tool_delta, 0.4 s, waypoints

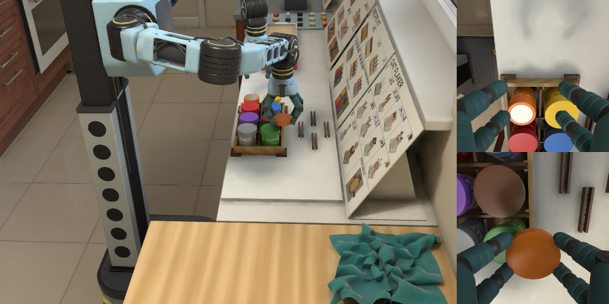R 116 796 1419, 0 100 0, 99 0 -11, 39, tips 19 -27 130, 19 28 131, -19 29 131, -19 -28 131. L 55 773 1685, 0 100 -1, 99 -1 -10, 51, tips 18 34 131, 19 -34 131, -19 -33 131, -19 34 131. Base. Camera 1673, -3 54 84, 100 5 0

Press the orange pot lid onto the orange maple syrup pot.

R605448500500500499486t499513497i500479494m500479494r500521494 L602515499501501500501t500500500i500500500m500500500r500500500 B501500499
